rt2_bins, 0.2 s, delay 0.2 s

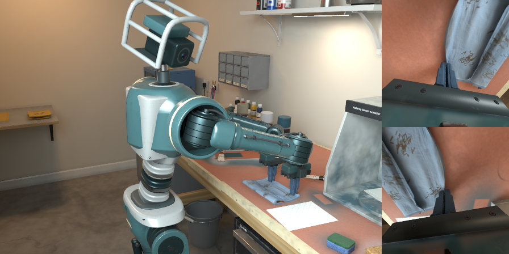R 538 -83 13, -2 0 -100, 100 -1 -2, 2. L 536 57 13, -3 -1 -100, -100 1 3, 2. Base. Camera -397 -1104 668, 41 87 -28, 90 -43 -1

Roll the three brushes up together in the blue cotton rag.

0 128 128 128 128 128 128 250 128 128 128 128 128 128 250 128 128 128
